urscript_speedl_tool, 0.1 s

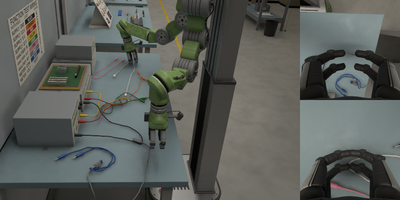R -66 769 1868, 30 95 0, 0 -1 -100, 0, tips 18 -3 132, 18 6 132, -18 6 131, -18 -7 130. L 56 695 905, 0 100 1, 6 1 -100, 21, tips 18 18 131, 18 -18 131, -18 -18 131, -18 18 131. Base. Camera 781, 2 49 87, 100 -5 0

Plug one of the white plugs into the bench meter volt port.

speedl(in_tool([0.043, -0.173, 0.009, 0.00, 0.00, 0.00]), a=5) # right
rq_move(255) # right
set_thumb([0.000, 0.000, 0.000]) # right
set_index([0.000, 0.000, 0.000]) # right
set_middle([0.000, 0.000, 0.000]) # right
set_ring([0.000, 0.000, 0.000]) # right
speedl(in_tool([0.000, 0.000, 0.000, 0.00, 0.00, 0.00]), a=5) # left
rq_move(213) # left
set_thumb([0.000, 0.000, 0.000]) # left
set_index([0.000, 0.000, 0.000]) # left
set_middle([0.000, 0.000, 0.000]) # left
set_ring([0.000, 0.000, 0.000]) # left
set_base([0.000, 0.000, 0.00])
